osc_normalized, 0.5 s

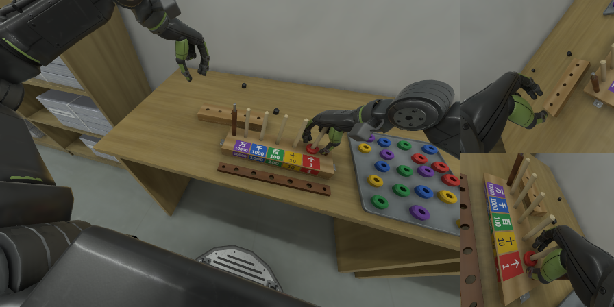R 474 -125 864, 2 0 -100, 67 74 2, 40, tips 15 19 124, 24 74 125, 6 74 126, -10 42 57, -22 41 52. L 516 253 1001, 2 -2 -100, -91 42 -3, 32, tips 15 -23 124, 24 -70 125, 6 -71 126, -10 -40 66, -21 -40 59. Base. Camera 94 22 1224, 60 18 -78, 29 -96 0

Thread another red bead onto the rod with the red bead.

[0.005, 0.000, 0.279, 0.000, 0.000, 0.000, 0.14, 0.000, 0.000, 0.000, 0.000, 0.000, 0.000, 0.000, 0.000, 0.000, 0.000, -0.007, 0.030, 0.001, 0.001, 0.017, 0.000, 0.000, 0.000, 0.000, 0.000, 0.000, 0.33, 0.000, 0.000, 0.000, 0.000, 0.000, 0.000, 0.000, 0.000, 0.000, 0.000, 0.000, 0.000, 0.000, 0.000, 0.000, 0.000, 0.000, 0.000]
